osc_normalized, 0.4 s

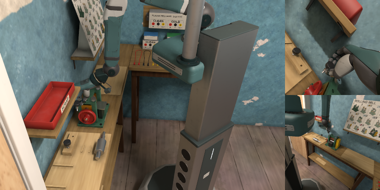R 297 499 180, 18 25 -95, 37 88 30, 25, tips 15 26 124, 24 66 125, 7 65 125. Base. Camera -623 808 890, 65 -49 -58, -59 -81 2

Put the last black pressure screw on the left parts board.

[-0.208, 0.284, -0.363, -0.023, 0.022, 0.134, 0.79, 0.000, 0.000, 0.000, 0.000, 0.000, 0.000, 0.000, 0.000, 0.000, 0.000, 0.000, 0.000]
